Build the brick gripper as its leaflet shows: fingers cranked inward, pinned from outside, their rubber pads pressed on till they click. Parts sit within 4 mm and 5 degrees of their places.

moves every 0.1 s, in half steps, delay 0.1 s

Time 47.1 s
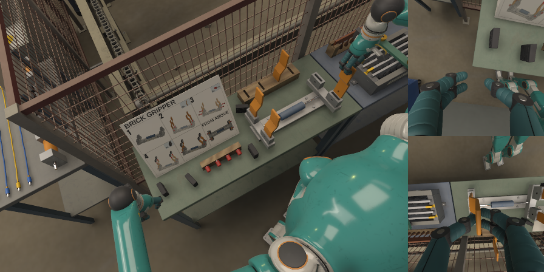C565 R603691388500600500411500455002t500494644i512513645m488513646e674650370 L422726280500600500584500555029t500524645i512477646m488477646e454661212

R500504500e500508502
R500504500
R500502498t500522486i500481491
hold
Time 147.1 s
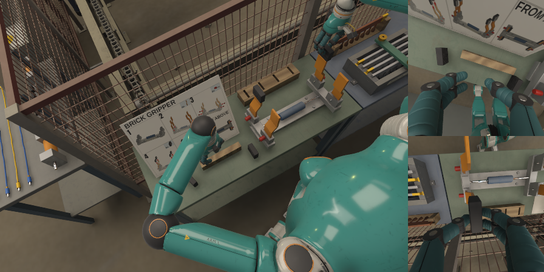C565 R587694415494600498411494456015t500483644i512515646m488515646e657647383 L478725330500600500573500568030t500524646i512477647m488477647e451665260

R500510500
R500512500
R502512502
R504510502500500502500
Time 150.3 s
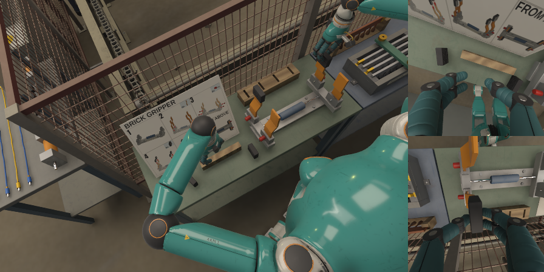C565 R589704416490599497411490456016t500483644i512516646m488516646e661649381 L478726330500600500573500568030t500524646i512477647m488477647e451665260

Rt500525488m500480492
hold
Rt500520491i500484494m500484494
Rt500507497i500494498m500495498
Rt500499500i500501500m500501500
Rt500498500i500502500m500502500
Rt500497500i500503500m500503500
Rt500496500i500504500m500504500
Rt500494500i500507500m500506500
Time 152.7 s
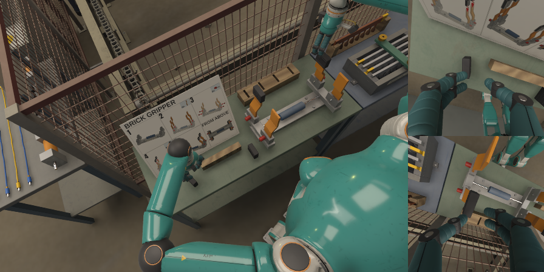C565 R584694415499599489450490414030t500476645i512523647m488523646e649647387 L455740316500600500573500568030t500524646i512477647m488476647e448671241

R486494497498434494500 L488534495
R484494499500432494500 L500520500
R484496497499432492500
R482494497501434492500 L500500500
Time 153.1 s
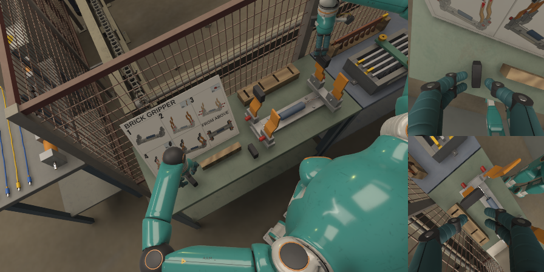C565 R581693415508599489491489401030t500476645i512523647m488523647e644646389 L452746314500600500573500568030t500524646i512477647m488476647e448673241

R482496495502434494500
R484496495502432494500
R484494497504432494500
R484494495504432494500e486492501
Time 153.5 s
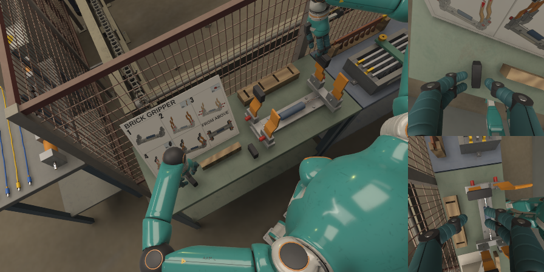C565 R577691414519598498547489412030t500476645i512523647m488523647e636646392 L452746314500600500573500568030t500524646i512477647m488476647e448673241

R486496495504434496500e492490499
R484494495506434496500
R484494495506432496500
R486494495506432498500
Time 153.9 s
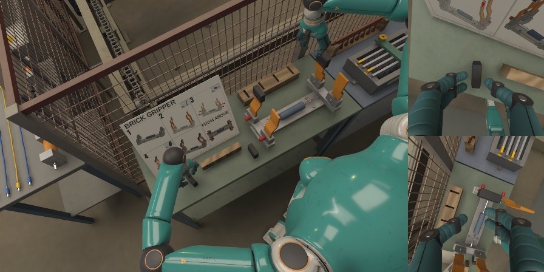C565 R573690413520597512583489446030t500476645i512523647m488523647e635644392 L452746314500600500573500568030t500524646i512477647m488476647e448673241

R488496497506436500500
R490496497506444500500
R492496499504458500500
R496498498502478500500
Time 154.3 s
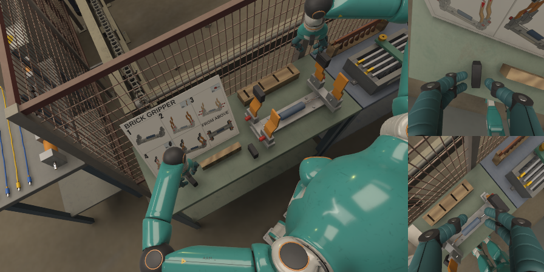C565 R571689413513596524599489488030t500476645i512523647m488523647e637645391 L452746314500600500573500568030t500524646i512477647m488476647e448673241

R498500500
R500500500500498500500
hold
R500500500
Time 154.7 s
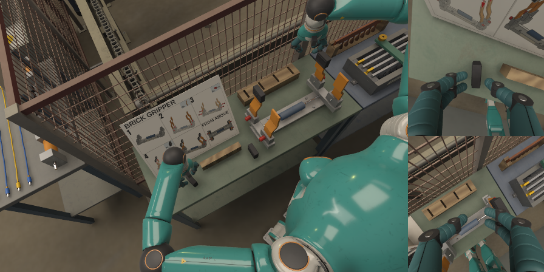C565 R570689413512596525599489495030t500476645i512523647m488523647e638645391 L452746314500600500573500568030t500524646i512477647m488476647e448673241

hold
hold
L502520500
L504538500
L504542500
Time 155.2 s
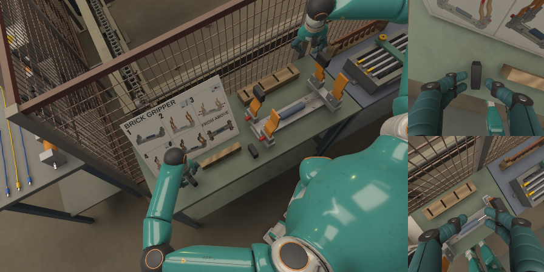C565 R570689413512596525599489494030t500476645i512523647m488523647e638645391 L452749314500600500574500568030t500524646i512477647m488476647e448674241

L502536500t500496500i500505500m500505500e501510508
L500524500t500495500i500506500m500506500
L500510500500500498500t500495500
Lt500495500i500506500m500506500
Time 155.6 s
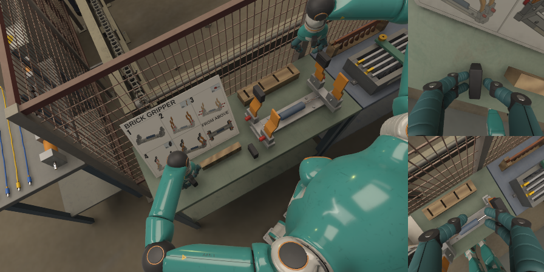C565 R570689413512596525599489494030t500476645i512523647m488523647e638645391 L452755314500600500573500568023t500521646i512481647m488480647e448676242

Lt500495500i500506500m500506500
Lt500499499i500502499m500501499
Lt500489496i500509497m500508497
Lt500479490i500516493m500516493
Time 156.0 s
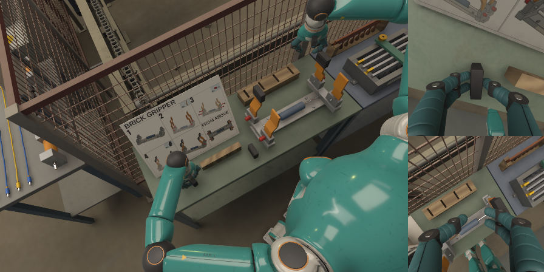C565 R570689413512596525599489494030t500476645i512523647m488523647e638645391 L453755314501600500573499568018t500519646i512483647m488483647e448677242

Lt500472486i500521491m500521491
Lt500474487
Li500522490m500522491
L500496500
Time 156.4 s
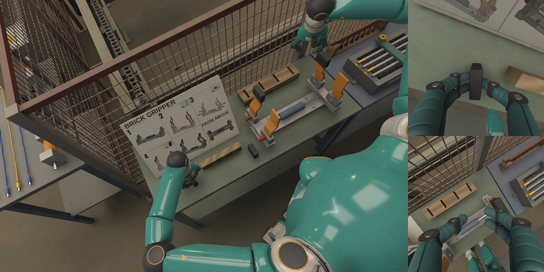C565 R570689413512596525599489494030t500476645i512523647m488523647e638645391 L453755314501600500573499568015t500516645i512484647m488484646e448677242

L500478500500500502500
L504454504
L525436512500502502500
L550430523500504500500
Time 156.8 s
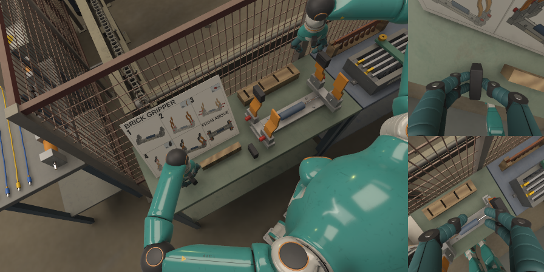C565 R570689413512596525599489494030t500476645i512523647m488523647e638645391 L454749315500600500573500568015t500516645i512484647m488484647e448674242

L568432533500506500500
L579440539498508500500
L581446541498508500500
L583446540500508500500
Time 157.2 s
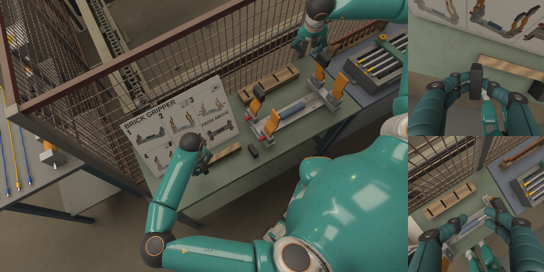C565 R570689413512596525599489494030t500476645i512523647m488523647e638645391 L471733323499600500577501563015t500516645i512484647m488484647e449668252

L583444540500508500500e516472563
L583444540500508498500e523470567
L583446540500508498500e527472568
L581446541500508500500
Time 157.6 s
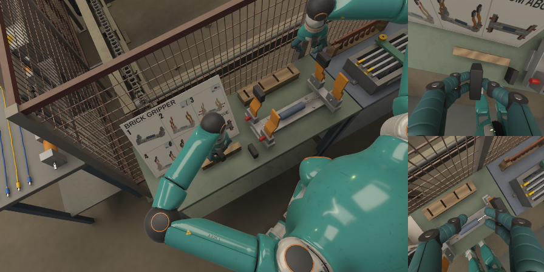C565 R570689413512596525599489494030t500476645i512523647m488523647e638645391 L489720333499600500581500558015t500516645i512484647m488484647e454662267

L581448541500508500500
L583444540500508498500
L583444540500508498500
L583444540500508500500
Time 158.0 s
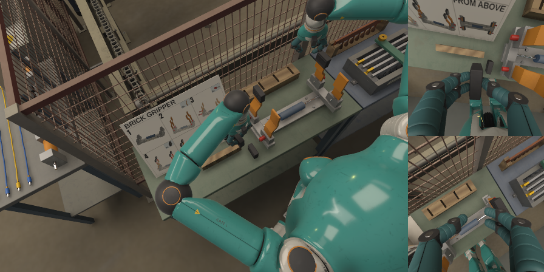C565 R570689413512596525599489494030t500476645i512523647m488523647e638645391 L505710341500600500584500554015t500516645i512484647m488484647e460658279

L583446538500508500500
L583446540500508500500
L581446541500508500500
L581446539502508500500
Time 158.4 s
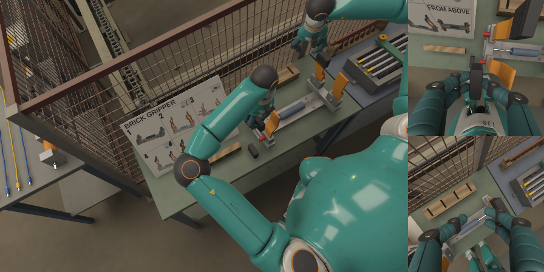C565 R570689413512596525599489494030t500476645i512523647m488523647e638645391 L526696351499600499588501548015t500516645i512484647m488484647e477649296

L575456535502508500500
L562470530500506500500
L537498518500504498500
L513522507
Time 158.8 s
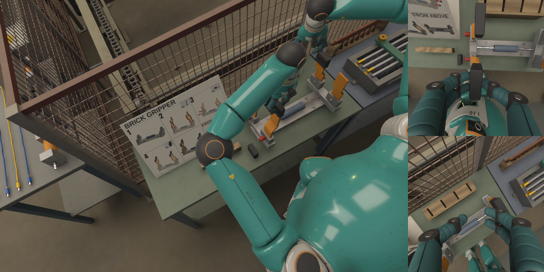C565 R571689413512596525599489494030t500476645i512523647m488523647e638645391 L539690357500600500590501544015t500516645i512484647m488484647e489645304

L500522502
hold
hold
L500500500
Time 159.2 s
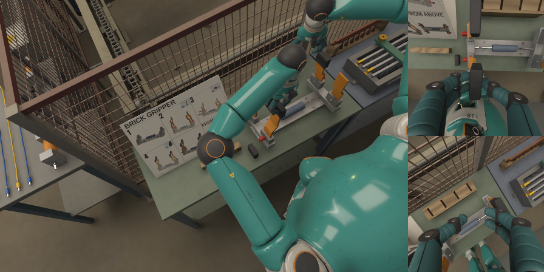C565 R570689413512596525599489494030t500476645i512523647m488523647e638645391 L539693357500600500590500544015t500516645i512484647m488484647e488646304

hold
hold
hold
L500500500500500502500
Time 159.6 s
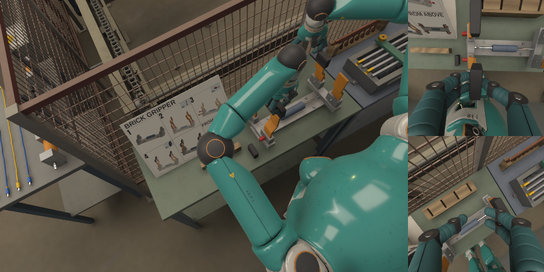C565 R570689413512596525599489494030t500476645i512523647m488523647e638645391 L539693357500600500590500544015t500516645i512484647m488484647e488646304

L498504500500498502500
L496508500500496502500
L494510500500496502500
L494508500500496502500
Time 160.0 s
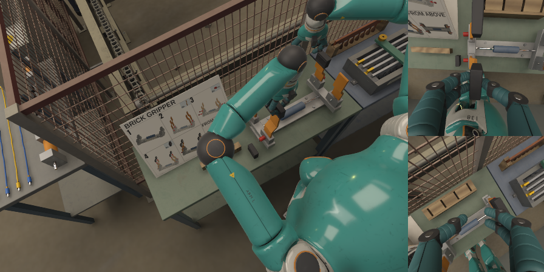C565 R570689413512596525599489494030t500476645i512523647m488523647e638645391 L538695358498600500589501546015t500516645i512484647m488484647e488647304

L496510500
L500510500
L500510500
L500512500
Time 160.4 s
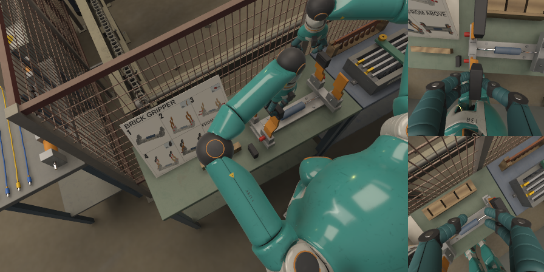C565 R570689413512596525599489494030t500476645i512523647m488523647e638645391 L538697358498600500588502547015t500516645i512484647m488484647e488648304

L498512500
L496510498
L496510498500500498500
L496510498
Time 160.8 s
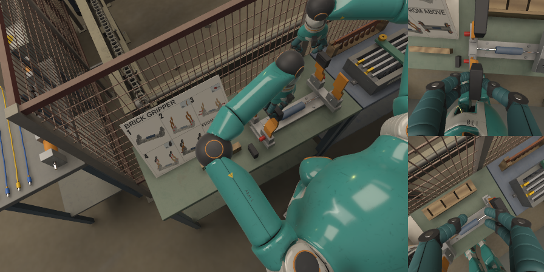C565 R570689413512596525599489494030t500476645i512523647m488523647e638645391 L537699357499600500588501547015t500516645i512484647m488484647e487649304

L496510498
L496510498502500500500
L496510498
L496510498500500498500
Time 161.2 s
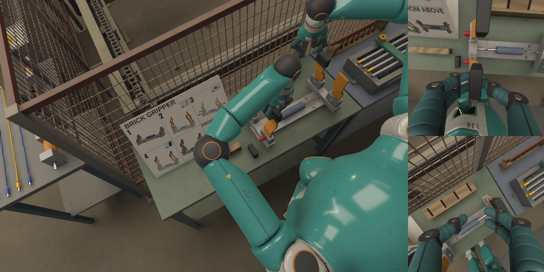C565 R570689413512596525599489494030t500476645i512523647m488523647e638645391 L537701357499600501588500547015t500516645i512484647m488484647e485651303

L496510498
L498510500
L498512500
L498512500
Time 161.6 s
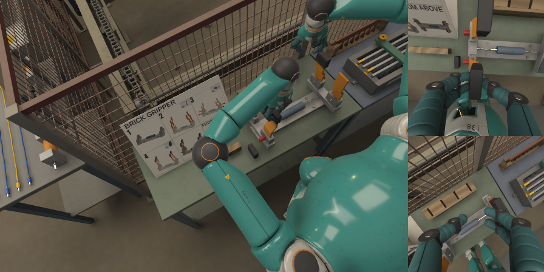C565 R570689413512596525599489494030t500476645i512523647m488523647e638645391 L536704357500600500589500547015t500516645i512484647m488484647e484652303

L498512500
L498512500
L498512498
L496512498
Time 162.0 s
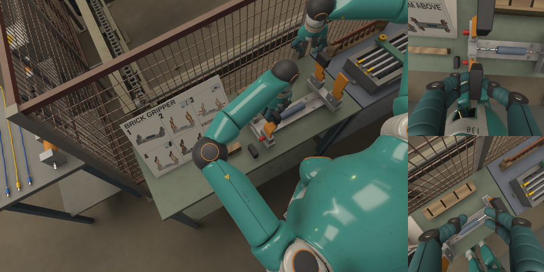C565 R570689413512596525599489494030t500476645i512523647m488523647e638645391 L536705357500600501589499547015t500516645i512484647m488484647e484653303

L496516500500500500500
L496522500
L496524500
L496528500
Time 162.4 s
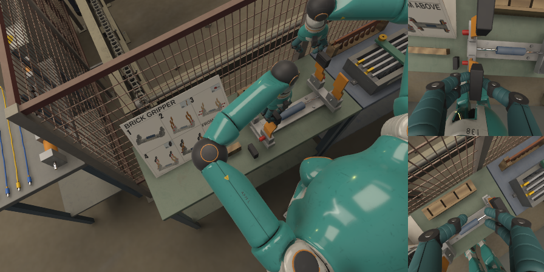C565 R571689412512596525599489494030t500476645i512523647m488523647e638645391 L537706357501600502589499546015t500517645i512484646m488484646e484653303

L498500500
L496500500
hold
hold
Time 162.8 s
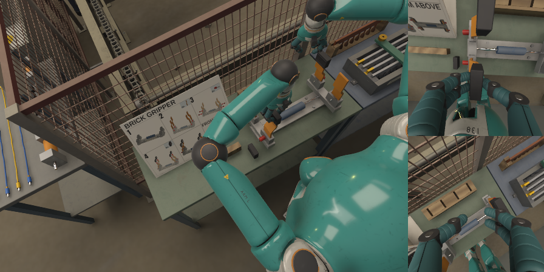C565 R570689413512596525599489494030t500476645i512523647m488523647e638645391 L536705357501600501589499546015t500517645i512484646m488484646e484653303

hold
hold
L500500500
L502498502
L502498502
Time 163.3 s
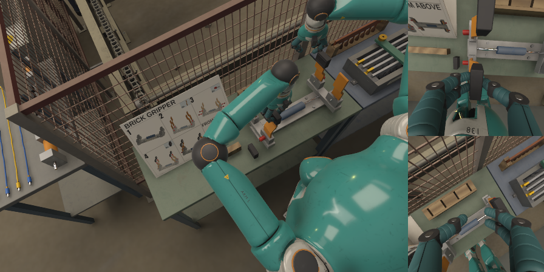C565 R570689413512596525599489494030t500476645i512523647m488523647e638645391 L537705357500600501589499547016t500517645i512484646m488484646e484653304

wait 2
R500502500 Lt500486495i500511496m500511496
Lt500501500i500501500m500501500
Lt500501500i500499500m500499500
L500498500t500502500i500497500m500497500
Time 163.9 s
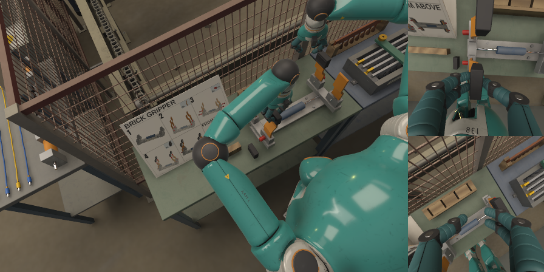C565 R570689413512596525599489494030t500476645i512523647m488523647e638645391 L537705357500600501589499546018t500519645i512483647m488483647e484653304

Lt500503500i500496500m500496500
Lt500506500i500493500m500493500
Lt500506500
Lt500505500
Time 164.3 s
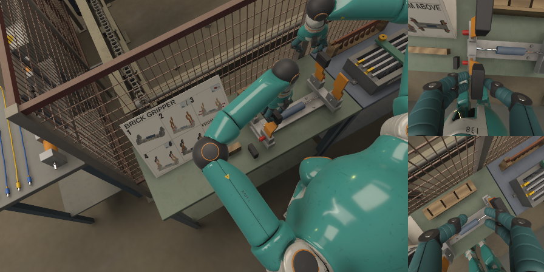C565 R570689413512596525599489494030t500476645i512523647m488523647e638645391 L537705357500600501589499547030t500525645i512477647m488477647e484653304

Lt500502500
Lt500499500
Lt500499500
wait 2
R485500483498484500500t500496500i500504500m500504500 L502480500
R468502466496464502500 L498460496
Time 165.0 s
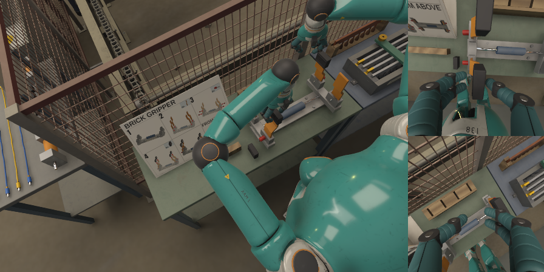C565 R570689412511596525599489496030t500476645i512523647m488523647e637645391 L537705357500600501588500547033t500526645i512476647m488475647e485652304

R452504449494448504500t500496500i500504500 L479454479
R440506436492434503500 L455460459
R433504432490430501500 L436472446
R433504432490430501500 L426484439
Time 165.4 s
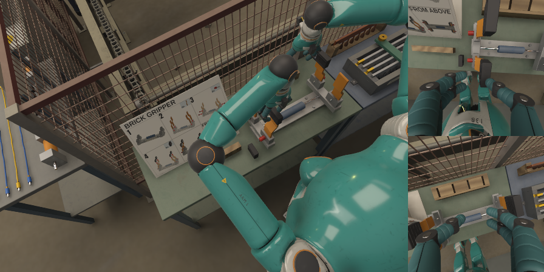C565 R559690400500597522592491538038t500472645i512527647m488527647e632645392 L530695351500600501589499547033t500526645i512476647m488475647e477648296

R435504432490428501500e456494505 L426488437
R435504432490428499500e448496506 L428488437
R435504432490430499500 L425488435
R433508432492430497500 L423488435
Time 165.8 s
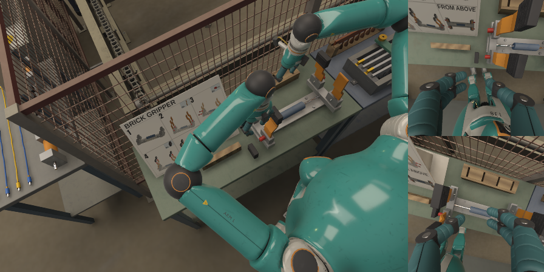C565 R546691387492599514564494577038t500472645i512527647m488527647e624644393 L516693339500600501588499547033t500526645i512476647m488475647e466648284

R433506434492430495500 L426488437
R433504434494430494500 L426488437
R435506432494430494500 L426490437e470500414
R437508432495428492500 L428492437e476500411
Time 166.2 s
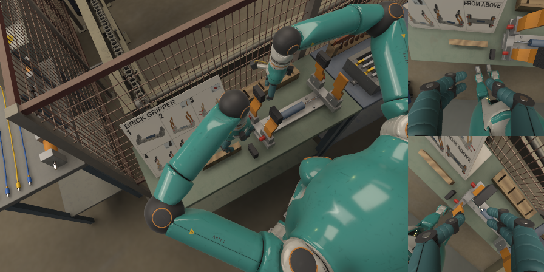C565 R530692370493600502508499600038t500472645i512527647m488527647e602647393 L497690323501600501588499547033t500526645i512475647m488475647e455649260

R442514438497428492500 L426498437e482504413
R448522441497430492500 L426502437498500502500
R460536449499430492500 L428506439
R471548454501430492500e443524482 L434508444
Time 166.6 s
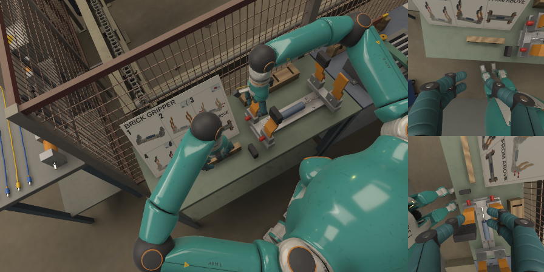C565 R518696356500600497455503590038t500472645i512527647m488527647e584651389 L481689309500600501588500547033t500526645i512475647m488475647e451651240

R483562461501430492500e453528485 L449506457
R494572468501430492500 L468504472
R504584474504428494500 L485502487
R510590475506428494500
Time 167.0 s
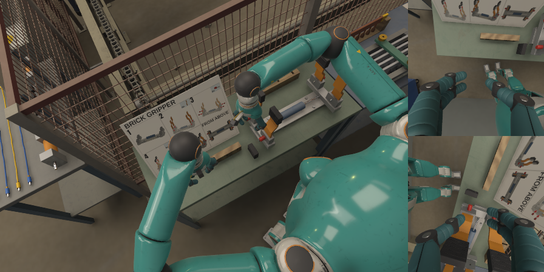C565 R515708348507600500420506559038t500472645i512527647m488527647e576657386 L472691300500600501589500547033t500526645i512475647m488475647e452652231

R512592475508428493500
R512590475508430495500 L500500500
R512590477508432495500
R511584479506440498500
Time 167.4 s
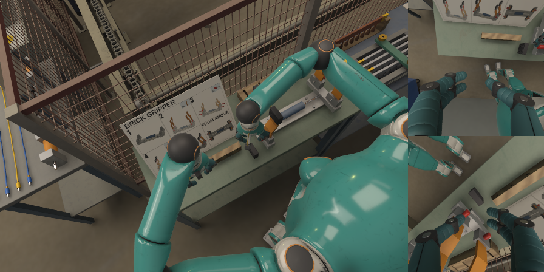C565 R518731343509599511400509503038t500472645i512527647m488527647e570670384 L471691300500600500589500547033t500526645i512475647m488475647e452652231

R505566488504464500500
R502548496502486500500
R502524500
R502508500
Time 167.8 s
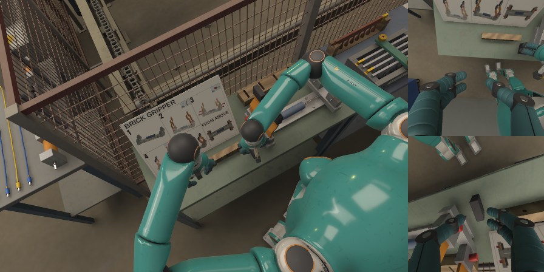C565 R519744341508598516403511480038t500472645i512527647m488527647e568675383 L471691300500600500588500547033t500526645i512475647m488475647e452652231

hold
hold
hold
R500518500500502500500
R502536500
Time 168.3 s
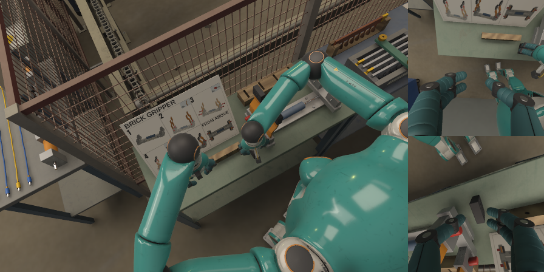C565 R519744341507598516403511480038t500472645i512527647m488527647e568675383 L471691300500600500588500547033t500526645i512475647m488475647e452652231

R504542498
R504538498498502500500t500504500i500495500m500496500
R502524500t500505500m500495500
R500510502500500500500t500505500i500494500m500495500
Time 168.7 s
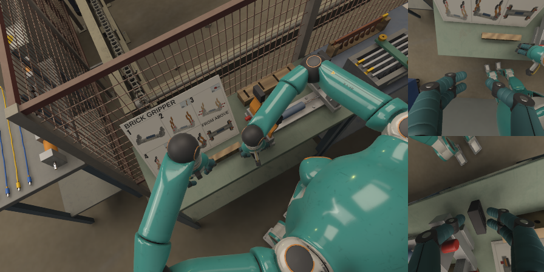C565 R520752340508599515402511481037t500472645i512527647m488527647e568680383 L471691300500600500588500547033t500526645i512475647m488475647e452652231

Rt500505500i500494500m500495500
Rt500505500i500494500m500495500
Rt500505500i500494500m500495500
Rt500505500i500494500m500499500
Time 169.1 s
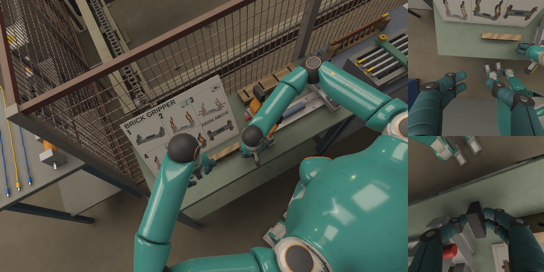C565 R519754340508599515402511481024t500479645i512519647m488521647e568681383 L471691300500600500588500547033t500526645i512475647m488475647e452652231

Rt500499500i500494500
Rt500499500i500494500
Rt500506498i500496498m500494498
Rt500519493i500489495m500486496
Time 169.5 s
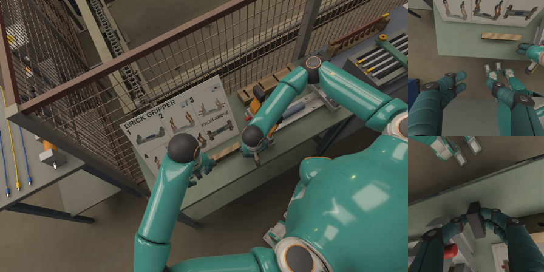C565 R519754340508599515402510481022t500479646i512514647m488521647e568681383 L471691300500600500588500547033t500526645i512475647m488475647e452652231

R502498500t500528487i500483491m500480492
R502478498t500528486i500480491m500479492
R504456494502502500500i500479490m500479491
R510440477502518500500i500478490m500478491
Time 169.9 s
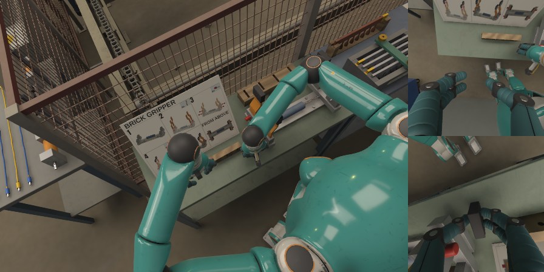C565 R520750340508599515402511482016t500484644i512514647m488519646e568678383 L471691300500600500588500547033t500526645i512475647m488475647e452652231

R521430456500536500500t500525488
R530434438498552500500e485464487
R537442431500562500500
R546446443500568498500
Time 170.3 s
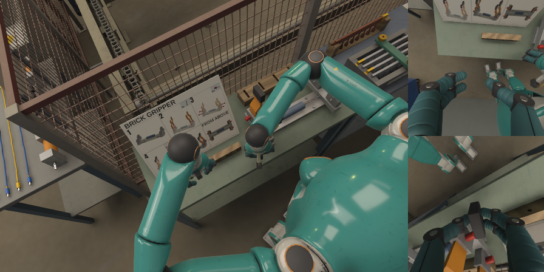C565 R524738332511599513401510506016t500484644i512514647m488518646e566672382 L471691300500600500588500547033t500526645i512475647m488475647e452652231

R555450460498570498500
R565454490498570498500
R573458515500570498500
R579462535500568498500
